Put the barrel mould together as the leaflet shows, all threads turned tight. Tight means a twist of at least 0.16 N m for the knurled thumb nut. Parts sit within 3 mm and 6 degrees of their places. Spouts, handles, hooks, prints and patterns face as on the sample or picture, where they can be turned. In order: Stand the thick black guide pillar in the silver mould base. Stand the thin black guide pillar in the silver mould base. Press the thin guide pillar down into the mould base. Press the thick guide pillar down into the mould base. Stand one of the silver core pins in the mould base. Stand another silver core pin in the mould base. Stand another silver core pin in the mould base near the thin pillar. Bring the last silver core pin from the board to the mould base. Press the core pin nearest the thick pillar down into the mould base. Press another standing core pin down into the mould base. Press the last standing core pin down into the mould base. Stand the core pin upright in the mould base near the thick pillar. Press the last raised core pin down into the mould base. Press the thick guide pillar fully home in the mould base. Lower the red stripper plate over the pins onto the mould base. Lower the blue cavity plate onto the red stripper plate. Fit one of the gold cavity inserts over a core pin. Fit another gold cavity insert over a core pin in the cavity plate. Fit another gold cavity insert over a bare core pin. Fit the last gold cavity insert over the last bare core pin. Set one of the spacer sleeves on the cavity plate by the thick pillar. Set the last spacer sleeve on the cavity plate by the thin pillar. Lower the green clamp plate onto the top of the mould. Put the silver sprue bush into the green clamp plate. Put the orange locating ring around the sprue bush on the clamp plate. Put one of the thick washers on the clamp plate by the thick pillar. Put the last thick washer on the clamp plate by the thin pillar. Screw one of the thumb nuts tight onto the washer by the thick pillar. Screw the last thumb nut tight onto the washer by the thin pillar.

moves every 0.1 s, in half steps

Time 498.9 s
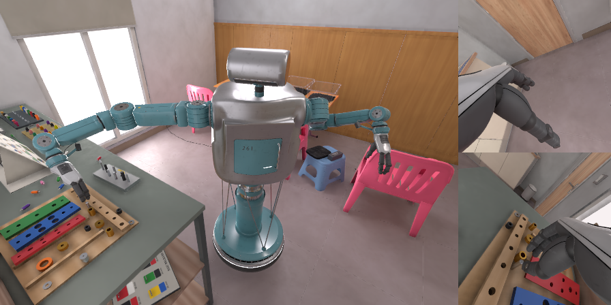C534 R363648402509599491573487432019t515530624i524564625m507564625e393596464 L664656457500600500497500600096t515512623i521394624m504394625e618635524

R500494500500512500500t500498500i500502500m500502500
R500490500500524500500
R501490502500530500500
R501494502500534500500
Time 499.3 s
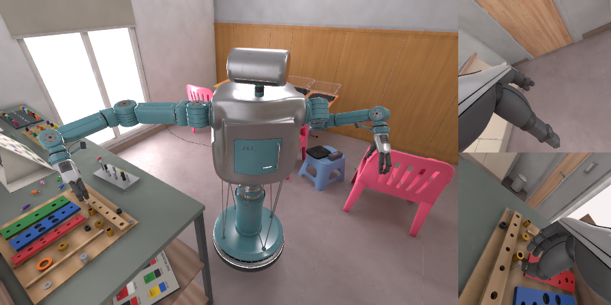C534 R363646402507599490560488421023t515528624i524566625m507566626e393596470 L664656457500600500497500600096t515512623i521394624m504394625e618635524

R500494500500536500500
R501496502500538500500
R501496502500538500500
R501496502500536500500
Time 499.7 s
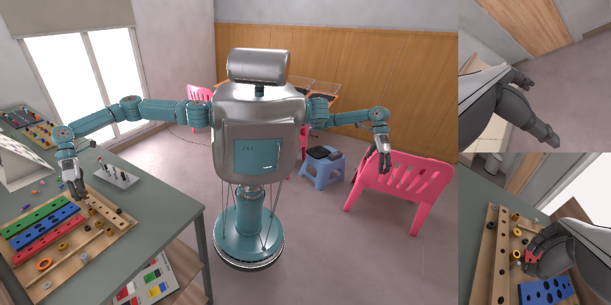C534 R364645402504599489539488409023t515528624i524566625m507566626e395595481 L664656457500600500497500600096t515512623i521394624m504394625e618635524

R503496500500536500500
R503494500498536501500
R503496500498538501500
R503498500499538498500
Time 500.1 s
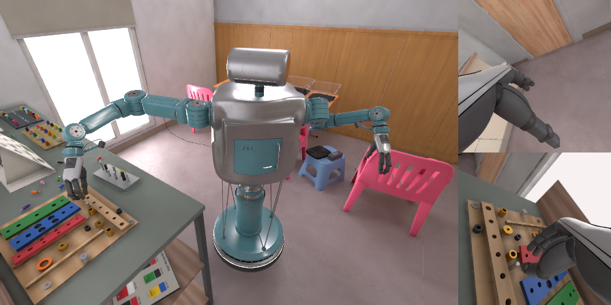C534 R364644402500599488509488401023t515528624i524566625m507566626e397592489 L664656457500600500497500600096t515512623i521394624m504394625e618635524

R503500500499536498500
R504502502500536500500
R504504502500536500500
R503504500500538500500
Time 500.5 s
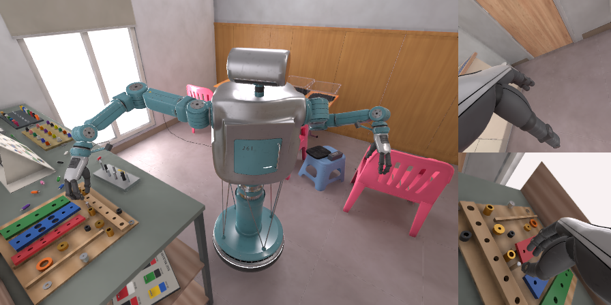C534 R364645402497599488483488402023t515528624i524566625m507566626e400585493 L664656457500600500497500600096t515512623i521394624m504394625e618635524

R500504500500538500500
R502504499500536500500
R502504499500536500500
R503506500499538498500
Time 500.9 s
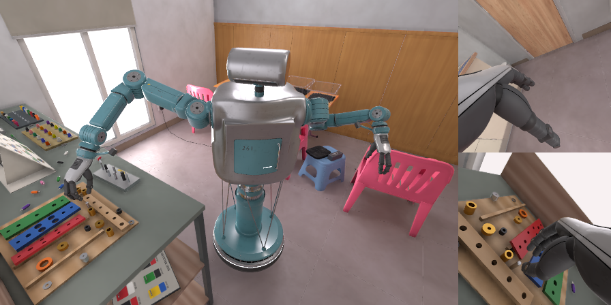C534 R364645402494599489460488409023t515528624i524566625m507566626e402572490 L664656457500600500497500600096t515512623i521394624m504394625e618635524

R504506499499538498500
R502504499499536498500
R499506498500534500500
R497510500500528500500
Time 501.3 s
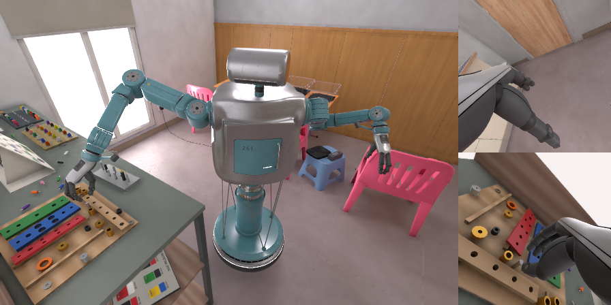C534 R365647402492599491436488424023t515528624i524566625m507566626e401571489 L664656457500600500497500600096t515512623i521394624m504394625e618635524

R499506498498516501500
R500502500
R500500500500502500500
hold
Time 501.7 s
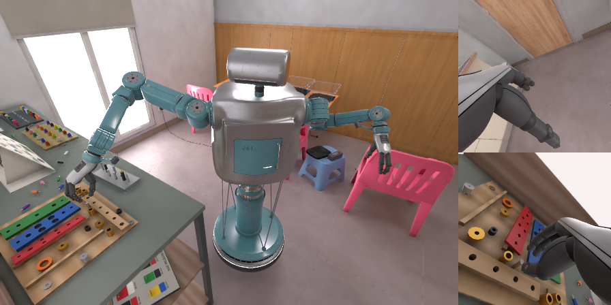C534 R365648402491599491432487427023t515528624i524566625m507566626e401573489 L664656457500600500497500600096t515512623i521394624m504394625e618635524

hold
R498514501
R500528503
R500534500
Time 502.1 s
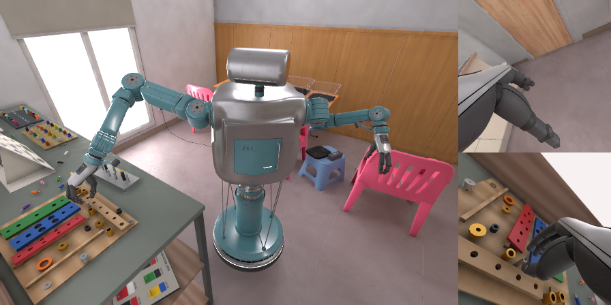C534 R365651402491599491432488427023t515528624i524566625m507566626e400574489 L664656457500600500497500600096t515512623i521394624m504394625e618635524

R500534500
R500528500
R500522500
hold
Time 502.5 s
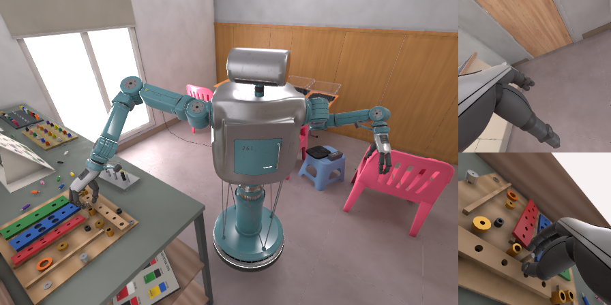C534 R365657402491599491432488427023t515528624i524566625m507566626e399577487 L664656457500600500497500600096t515512623i521394624m504394625e618635524

R500504500
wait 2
Rt500505500i500495500m500494500
hold
Ri500494500m500494500
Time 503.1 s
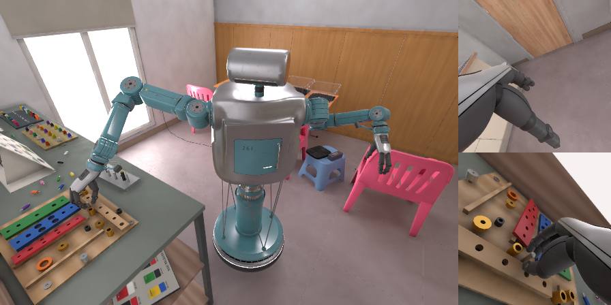C534 R365657402491599491432488427015t515532624i524562626m507561626e399578487 L664656457500600500497500600096t515512623i521394624m504394625e618635524

Rt500504501i500494500m500494500
Rt500503500i500494500m500494500
Rt500504500i500494500m500494500
Rt500506500i500494500m500494500
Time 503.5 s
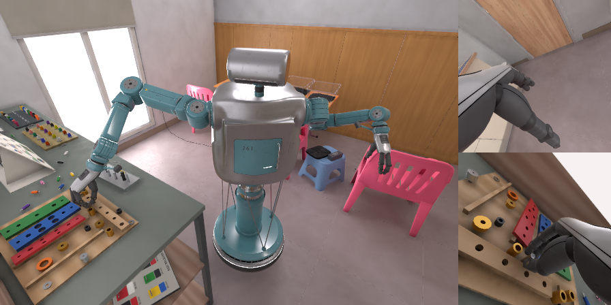C534 R365657402491599491432488427005t515535625i524555626m507554626e399578487 L664656457500600500497500600096t515512623i521394624m504394625e618635524

Rt500505500i500494500
Rt500502499i500498499m500498499
Rt501506497i499497498m499497497
Rt501510496i498495497m499495497
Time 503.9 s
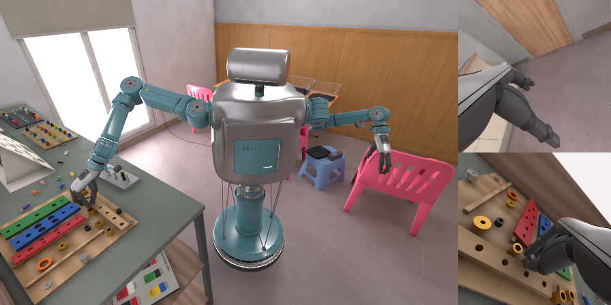C534 R365657402491599491432488427002t515535625i524551626m506552625e399578487 L664656457500600500497500600096t515512623i521394624m504394625e618635524

Rt502512496i499498498
Rt502509497i500501499m500498499
Ri500501499m500499499
Ri500501499
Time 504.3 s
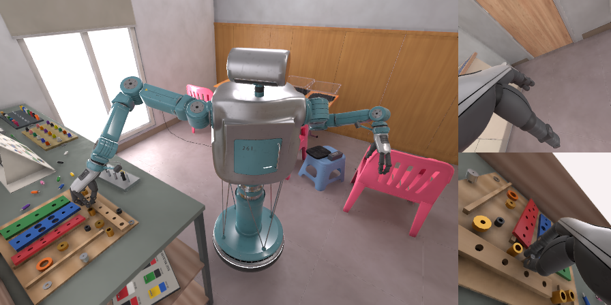C534 R365657402491599491432488427001t515536624i523551626m506552625e399578487 L664656457500600500497500600096t515512623i521394624m504394625e618635524

Ri500500499
Ri500500499
R500496500t502508498i500500498
R500490500
R500478500500496500500
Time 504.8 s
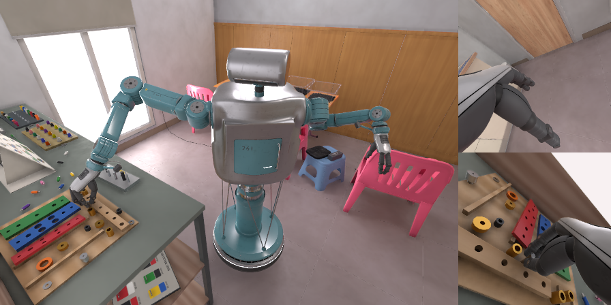C534 R365656402491599491432487427001t515537624i524553626m506553625e399577487 L664656457500600500497500600096t515512623i521394624m504394625e618635524

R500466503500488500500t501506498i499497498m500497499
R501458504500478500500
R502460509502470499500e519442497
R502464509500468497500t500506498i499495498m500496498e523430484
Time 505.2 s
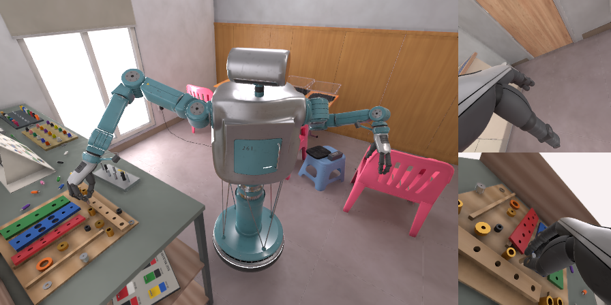C534 R365648403493599491444488418001t516537624i524554625m506553625e402568488 L664656457500600500497500600096t515512623i521394624m504394625e618635524

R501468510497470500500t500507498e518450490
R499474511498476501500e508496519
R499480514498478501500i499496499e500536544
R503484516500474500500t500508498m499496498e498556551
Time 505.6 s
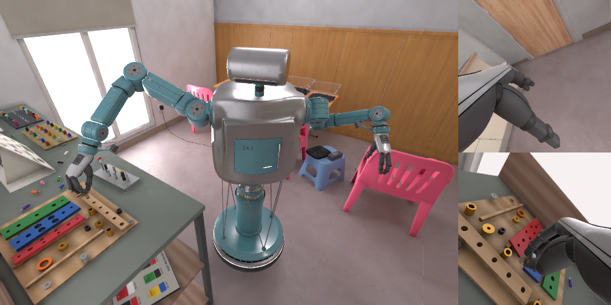C534 R365643406495599488460487409001t516537624i524554625m507553625e404565491 L664656457500600500497500600096t515512623i521394624m504394625e618635524

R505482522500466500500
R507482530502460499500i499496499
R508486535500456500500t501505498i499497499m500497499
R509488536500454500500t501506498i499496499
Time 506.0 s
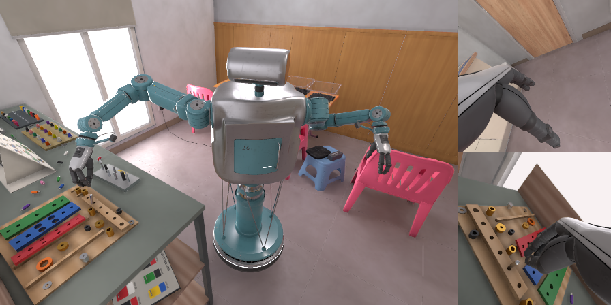C534 R366639411498599487486487402000t516542623i524551625m506550624e404580501 L664656457500600500497500600096t515512623i521394624m504394625e618635524

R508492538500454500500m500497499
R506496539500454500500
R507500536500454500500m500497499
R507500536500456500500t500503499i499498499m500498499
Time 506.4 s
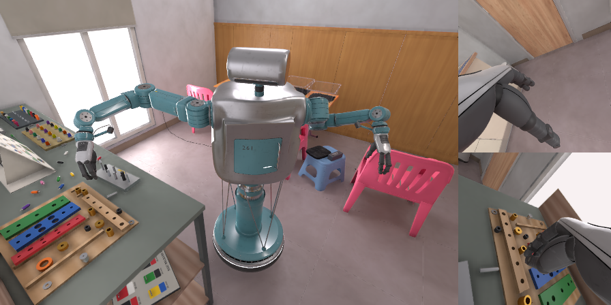C534 R368638419503599487519486403000t516542623i524551625m506550624e404590503 L664656457500600500497500600096t515512623i521394624m504394625e618635524

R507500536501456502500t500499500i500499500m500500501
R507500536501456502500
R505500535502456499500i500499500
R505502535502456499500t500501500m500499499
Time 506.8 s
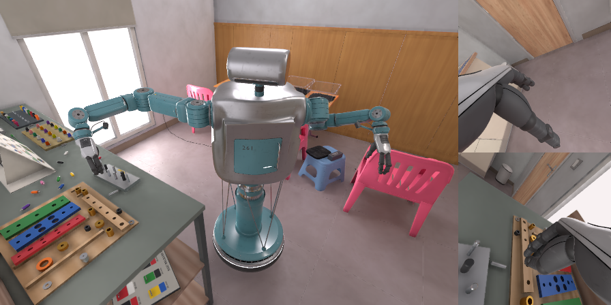C534 R370638426506599488546486412000t516540623i524551625m506550625e402593500 L664656457500600500497500600096t515512623i521394624m504394625e618635524

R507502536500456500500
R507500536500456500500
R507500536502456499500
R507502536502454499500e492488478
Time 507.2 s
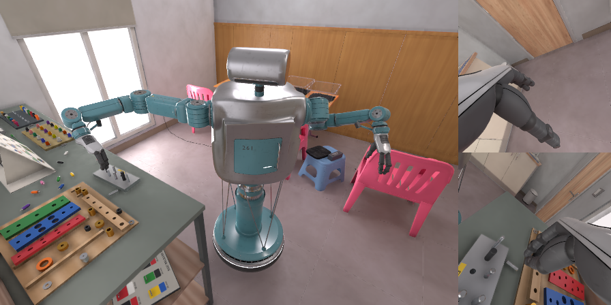C534 R371638435510599491574486435000t516540623i524550625m506550624e400593496 L664656457500600500497500600096t515512623i521394624m504394625e618635524

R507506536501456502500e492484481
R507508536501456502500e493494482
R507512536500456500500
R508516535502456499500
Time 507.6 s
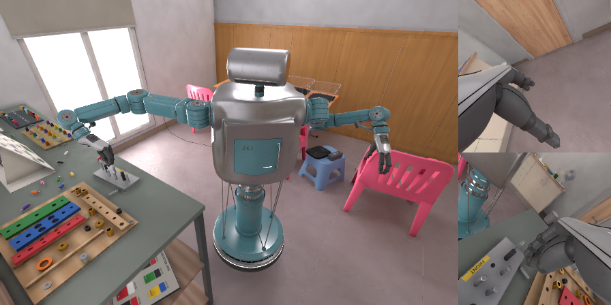C534 R373639443512599494592486462000t516540623i524550625m506550624e399592492 L664656457500600500497500600096t515512623i521394624m504394625e618635524

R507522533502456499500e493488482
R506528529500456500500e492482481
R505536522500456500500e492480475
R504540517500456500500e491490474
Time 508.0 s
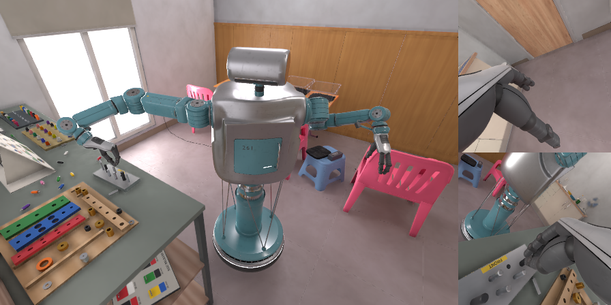C534 R374645449514599499599486494000t516540623i524550625m506550624e397589488 L664656457500600500497500600096t515512623i521394624m504394625e618635524

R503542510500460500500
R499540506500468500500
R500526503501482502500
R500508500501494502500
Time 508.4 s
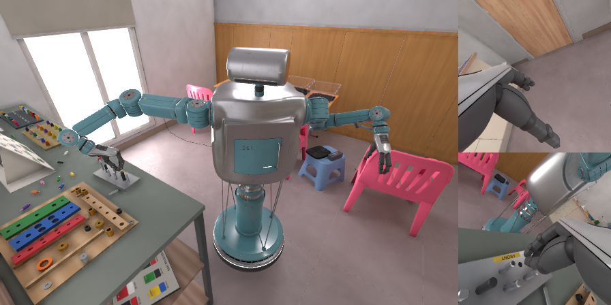C534 R374653451514599502598486517000t516540623i524550625m506550624e396590484 L664656457500600500497500600096t515512623i521394624m504394625e618635524

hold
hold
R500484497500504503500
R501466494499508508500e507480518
